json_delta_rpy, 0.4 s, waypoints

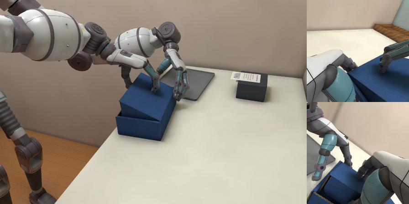R 694 300 913, 21 7 -98, 92 31 22, 66, tips 23 16 154, 30 100 155, 6 104 155. L 727 395 872, -18 -65 -74, -98 17 8, 119, tips 21 13 152, 30 -128 154, 6 -130 155. Base. Camera 1195 -364 1370, -48 70 -53, 84 54 -5

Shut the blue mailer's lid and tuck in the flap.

{"right": {"position": {"x": -14.7, "y": -1.9, "z": -6.9}, "rotation": {"roll": -5.3, "pitch": 15.5, "yaw": -0.9}, "grip": 0.48, "thumb": {"thumb_x": -2.1, "thumb_y": 5.7, "thumb_z": -1.0}, "index": {"index_x": 0.2, "index_y": -0.3, "index_z": 0.2}, "middle": {"middle_x": 0.3, "middle_y": -7.3, "middle_z": -1.4}}, "left": {"position": {"x": 0.4, "y": -0.6, "z": -0.2}, "rotation": {"roll": 0.0, "pitch": 0.1, "yaw": -0.4}, "thumb": {"thumb_x": 0.2, "thumb_y": -0.1, "thumb_z": 0.4}, "index": {"index_x": 0.9, "index_y": -0.2, "index_z": -0.1}, "middle": {"middle_x": 0.1, "middle_y": -0.2, "middle_z": 0.0}}, "base": {"forward": 0.0, "left": 0.1, "turn_left": 0.0}}
